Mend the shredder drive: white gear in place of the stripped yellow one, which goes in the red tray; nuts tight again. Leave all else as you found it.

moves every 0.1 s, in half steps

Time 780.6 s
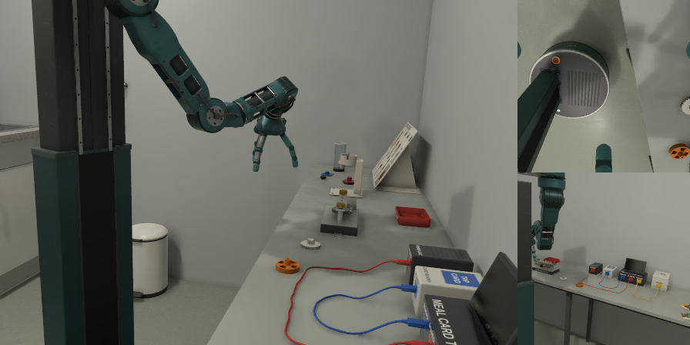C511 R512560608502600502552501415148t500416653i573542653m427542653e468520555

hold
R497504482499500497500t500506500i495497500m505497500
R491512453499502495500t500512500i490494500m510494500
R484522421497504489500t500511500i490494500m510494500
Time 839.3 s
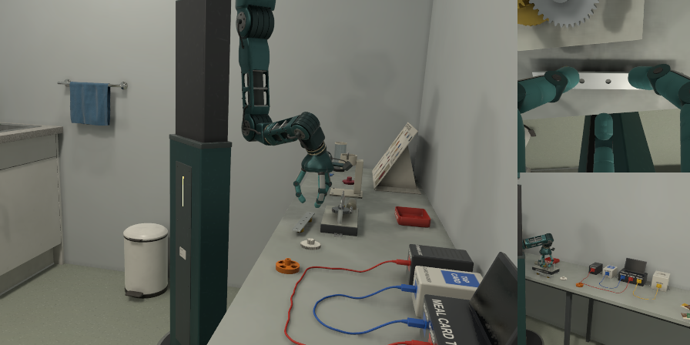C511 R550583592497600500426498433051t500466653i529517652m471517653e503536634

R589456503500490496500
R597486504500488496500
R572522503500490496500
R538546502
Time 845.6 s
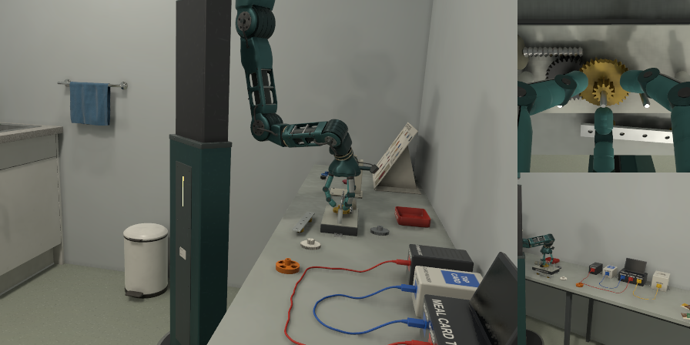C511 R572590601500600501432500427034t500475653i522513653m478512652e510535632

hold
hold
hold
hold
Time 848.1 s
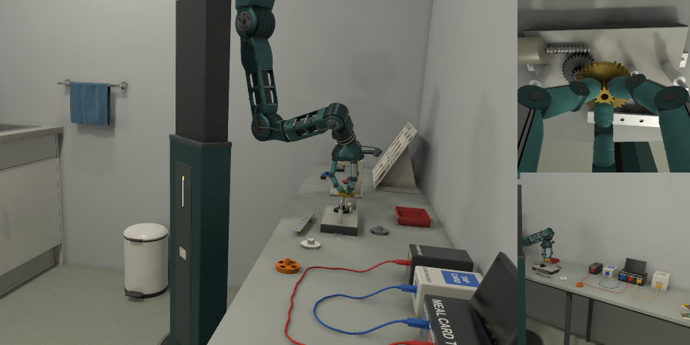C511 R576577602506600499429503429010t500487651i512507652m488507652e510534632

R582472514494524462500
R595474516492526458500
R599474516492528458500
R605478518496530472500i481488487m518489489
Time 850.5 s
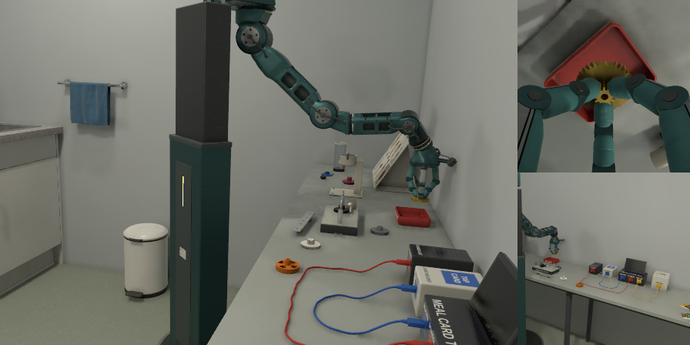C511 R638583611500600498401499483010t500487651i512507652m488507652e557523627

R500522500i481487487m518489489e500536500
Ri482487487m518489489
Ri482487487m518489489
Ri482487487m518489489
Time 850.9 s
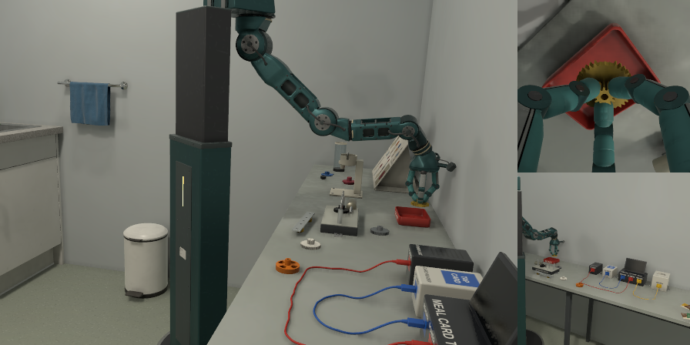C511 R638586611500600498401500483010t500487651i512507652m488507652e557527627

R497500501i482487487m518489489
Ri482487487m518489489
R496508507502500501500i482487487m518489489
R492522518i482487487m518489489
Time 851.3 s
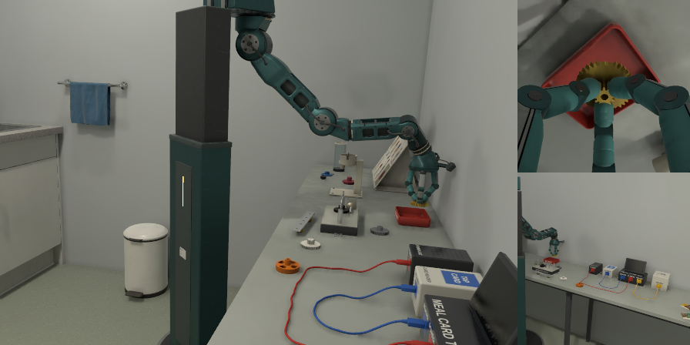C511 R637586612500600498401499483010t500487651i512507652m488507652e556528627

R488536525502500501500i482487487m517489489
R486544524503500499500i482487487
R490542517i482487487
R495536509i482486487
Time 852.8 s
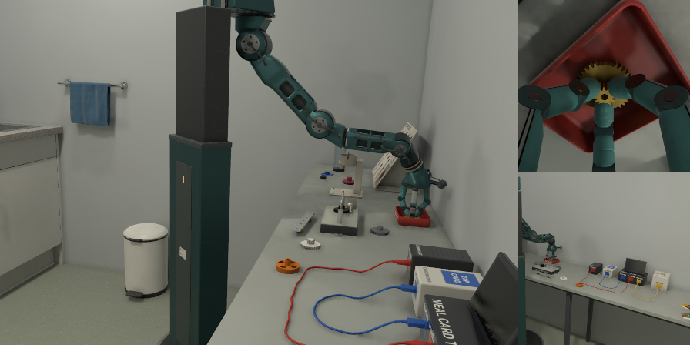C511 R635600617500600500401500483011t500487652i512507652m487507652e554530629

Rt500499500
R500498500t500498499i501501499m499501499
R500484500t500498500i502501500m498501500
R501468498t500494500i505503500m495503500
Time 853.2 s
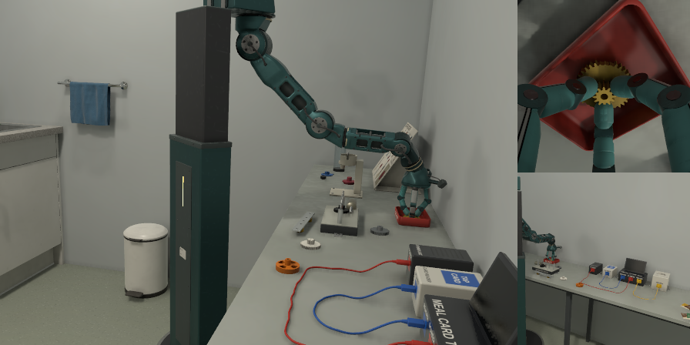C511 R635599617500600500401500483016t500484652i514508652m485508652e554530629

R500454500t500492500i507504500m493504500
R500446500t500493500m495503500
R502444501
R500446500t500498501i502501501
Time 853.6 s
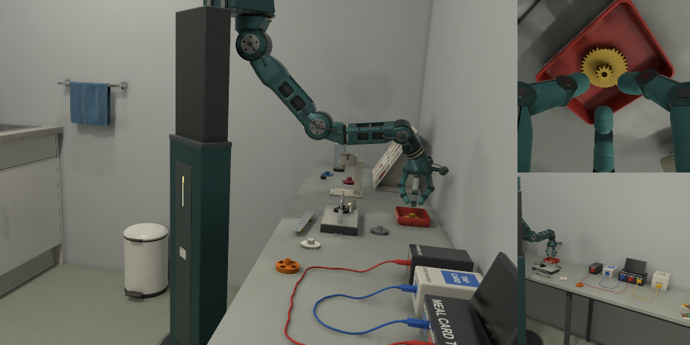C511 R635588617500600500401500483031t500476652i520512652m479512652e553531630

R500446500
R500444500
R500444500
R500446500
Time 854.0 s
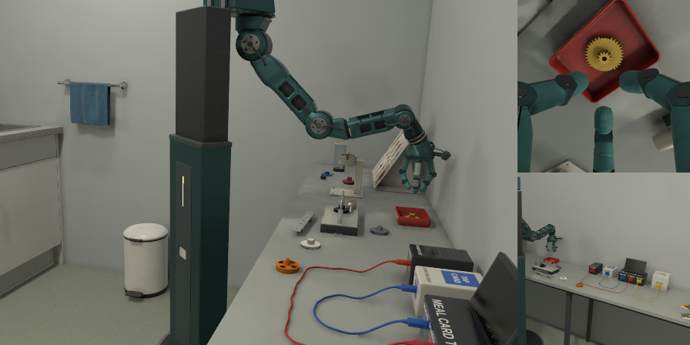C511 R635576617500600500401500483032t500475653i522512653m479512652e554530629

R500450500
R503458499
R503476499
R500492500
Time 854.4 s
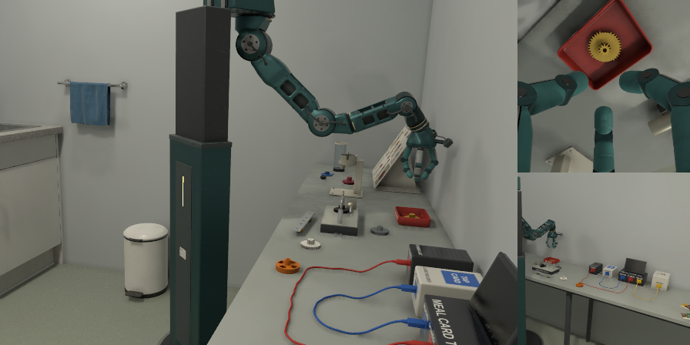C511 R635567617500600500401500483032t500475653i522512653m479512652e556528629

hold
hold
B499500499
B495500492
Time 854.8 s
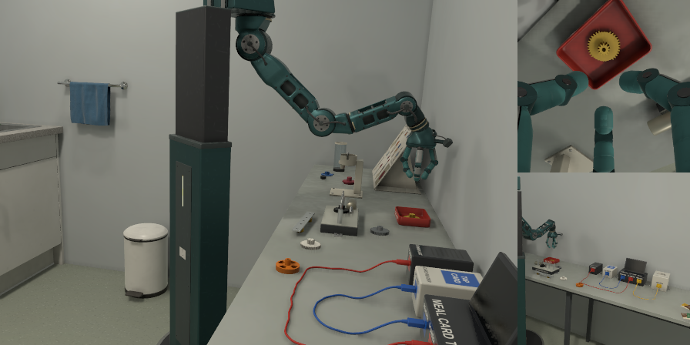C511 R635567616500600500401500484032t500475653i522512653m479512652e556528629

B488500478
R498498496 B479501461
R495496493 B470501448
R493496491 B464502439
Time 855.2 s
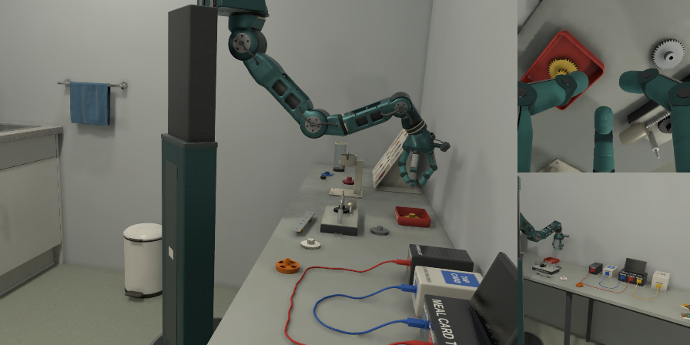C511 R623568592499600500400499496032t500475653i522512653m479512652e548528616

B461502432
R497498498500502500500 B460503429
B461503432
B464502438
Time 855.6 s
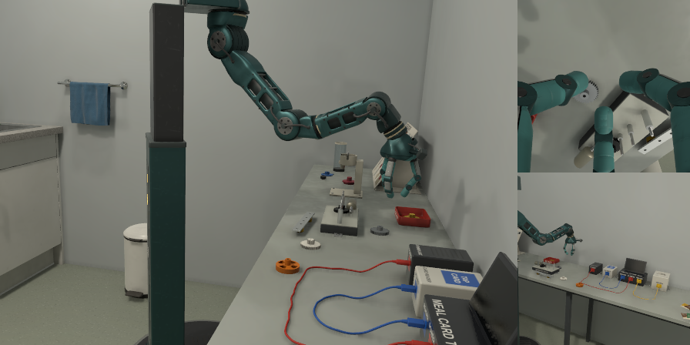C511 R595567553499600500402499518032t500475653i522512653m479512652e528528594

R502500504 B469502448
B476501459
B484501473
R506502506 B493500489
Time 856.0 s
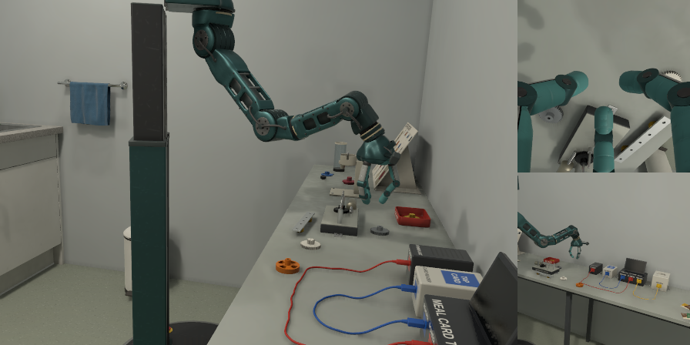C511 R577567537500600500404500529032t500475653i522512653m479512652e513528583

hold
R507502504499498502500
hold
hold
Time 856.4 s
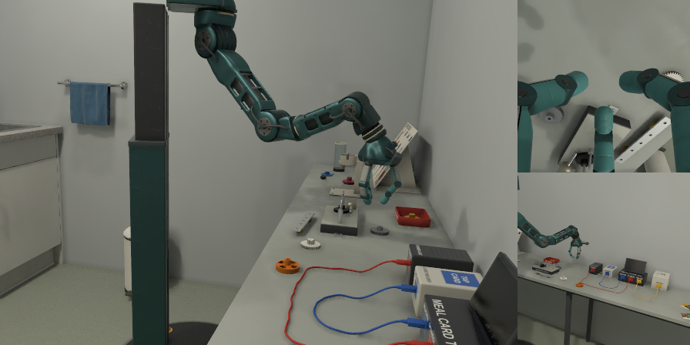C511 R579567538499600500404499528032t500475653i522512653m479512652e513528583

hold
R486496504500498500500t500495500i504502500m495503501
R476498509500496500500t500491500i508504500m491505501
R456520516500494500500
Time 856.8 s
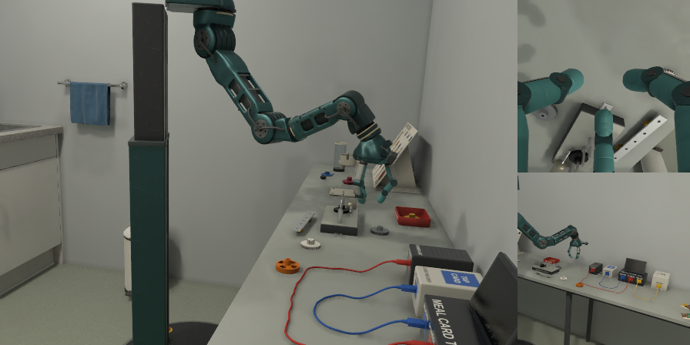C511 R575567539499600500403500526045t500469653i526515653m474515653e511530583

R434544522500492500500m495503500
R419558527500490500500
R415562527501490498500
R417564528501490498500
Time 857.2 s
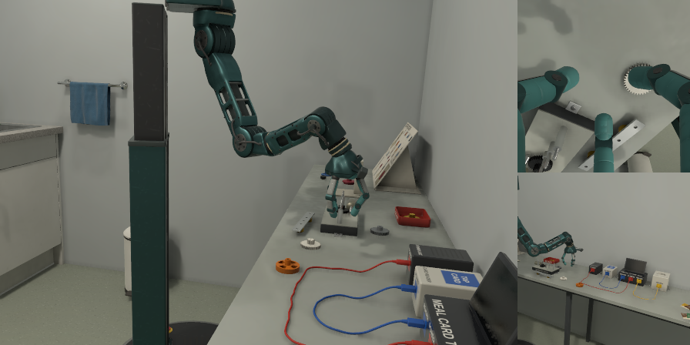C511 R558580544500600500402501519051t500466653i529517653m470517653e497542591

R421562528502488501500
R427560527502488501500
R434554522500490500500
R457546514500494500500
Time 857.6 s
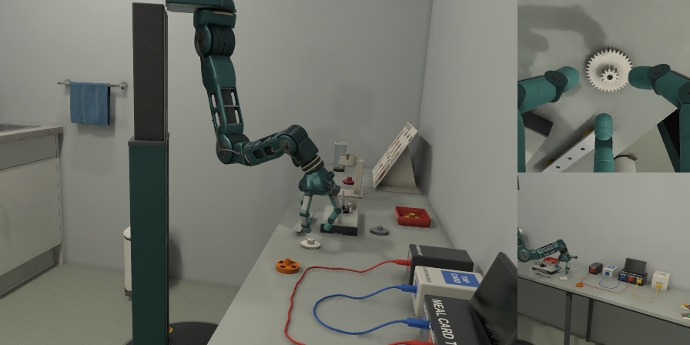C511 R542592550501600500401501511051t500466653i529517653m470517653e484549600

R483534506500496500500
R496520502
hold
hold
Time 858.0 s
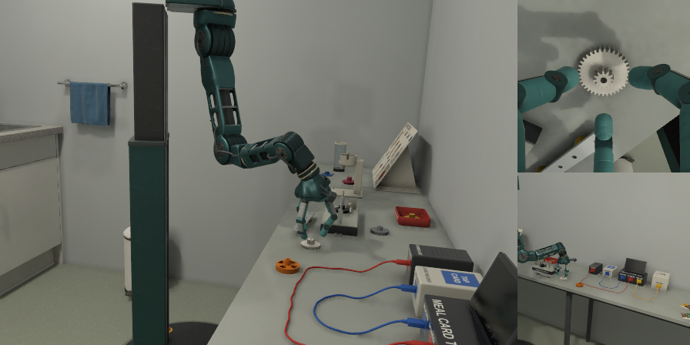C511 R541596550501600500400501510051t500466653i529517653m470517653e482550602

hold
R500510496500494500500t500503500i497498500m503498500
R502522492500490500500t500509500i492495500m508496500
R504524493500492500500t500513500i489494500m511494500
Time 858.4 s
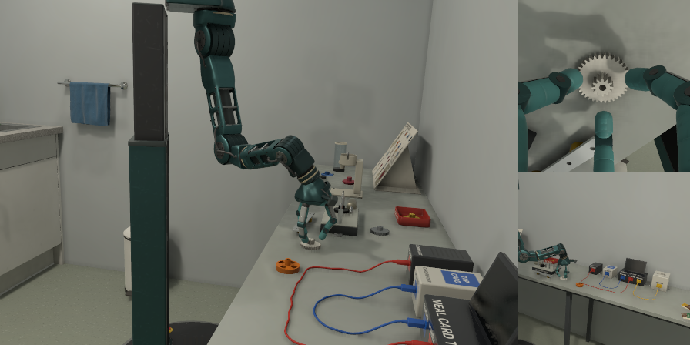C511 R542599549500600500400500505040t500472653i525514653m475515653e482550601

R502520497t500513500i489493500m511494500
R500512500t500513500i488493500m511494500
Rt500506499i492495499m509495499
Rt500506498i493496497m507496497
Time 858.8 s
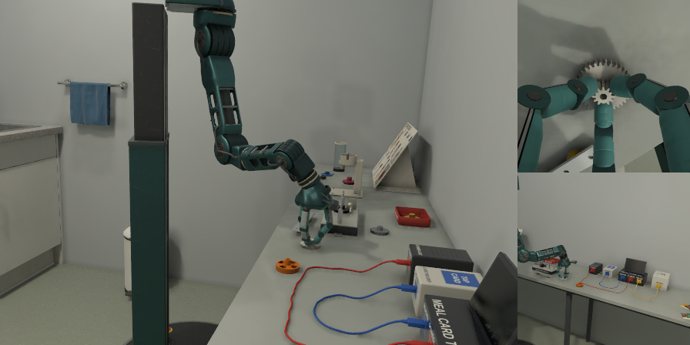C511 R542601549500600500400500504014t500485653i513507653m486508653e482550601

Rt500511494i487492492m514492492
Rt500517492i481489488m519489488
Rt500516492i481489488m520489488
R500490500
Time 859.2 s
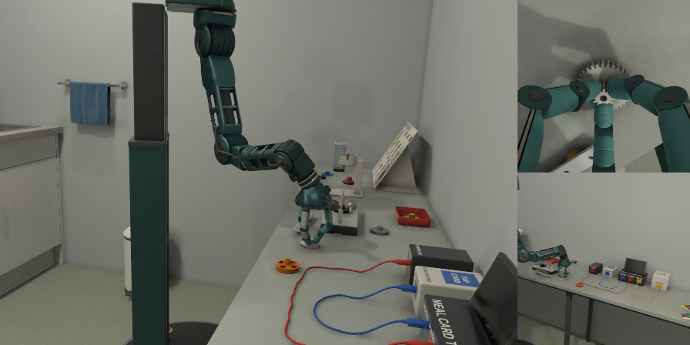C511 R542601549500600500400500504010t500488652i511506651m487508652e482550601

R500480500
R500476500m520488487
R500478500
R500488500
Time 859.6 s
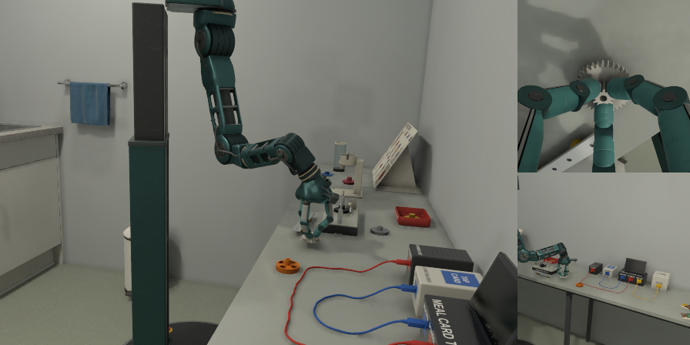C511 R542596549501600500400501505010t500488651i511506651m487508652e483549600

R500496500
hold
hold
R496482500500504500500
R490460501498510499500
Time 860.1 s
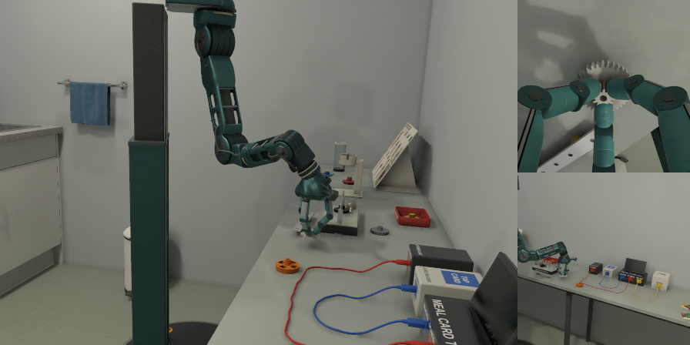C511 R541593549501600500400501507010t500488651i511506651m487508652e483549600

R472440504498516499500
R455426506497518498500i483491489m520488487
R444420504497518498500
R441418505497520498500
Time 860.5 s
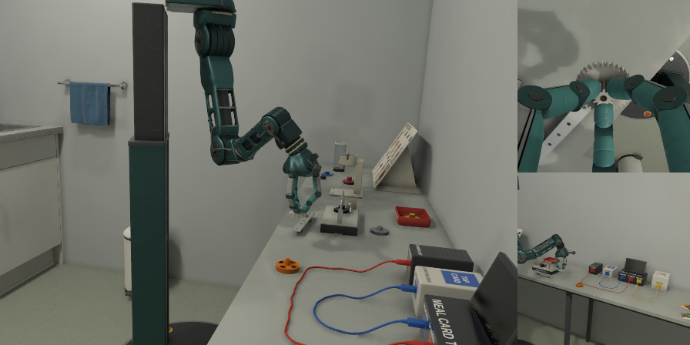C511 R531577550503600497402503520010t500488651i511506651m487508652e479551603

R442416503497522498500
R444416504498520499500
R446416505498520499500
R449422505498520499500
